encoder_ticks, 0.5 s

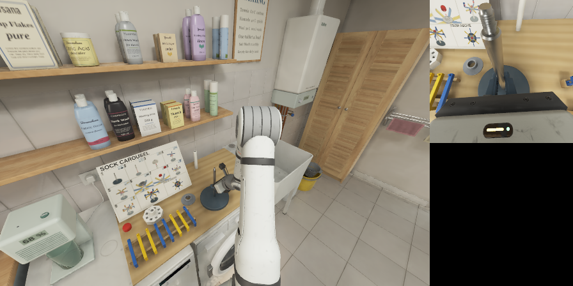R joints 27 31 130 113 37 -156, 568 -123 1009, 69 27 -67, 37 -93 0, 14. Torso joints 604. Base. Camera 8 113 1658, 78 -34 -53, -40 -92 0
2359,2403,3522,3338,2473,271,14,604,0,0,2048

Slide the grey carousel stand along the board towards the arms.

2362,2402,3523,3319,2477,278,40,604,0,0,2048
